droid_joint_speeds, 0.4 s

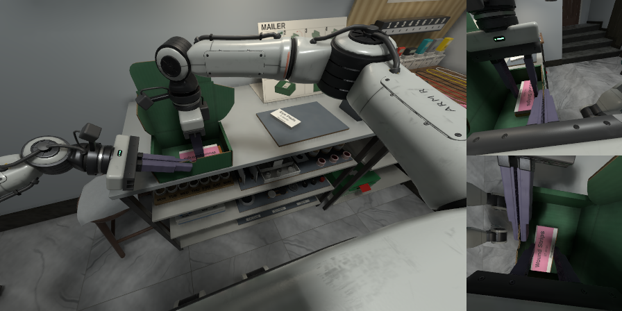R joints 97 13 -95 80 97 -88 -23, 495 -28 36, 0 0 -100, 100 -1 0, 48. L joints 76 51 -89 104 -44 40 -69, 441 13 54, -2 -89 -45, -100 2 0, 3. Torso joints 221. Base. Head -18 49. Camera 144 -24 407, 62 -20 -76, -31 -95 0

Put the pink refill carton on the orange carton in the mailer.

[0.01, -0.01, -0.05, -0.01, 0.02, 0.03, 0.00, 0.54, 0.01, 0.00, 0.00, 0.00, 0.00, 0.00, 0.01, 1.00, -0.003, 0.000, 0.000, 0.000, 0.00, 0.00]
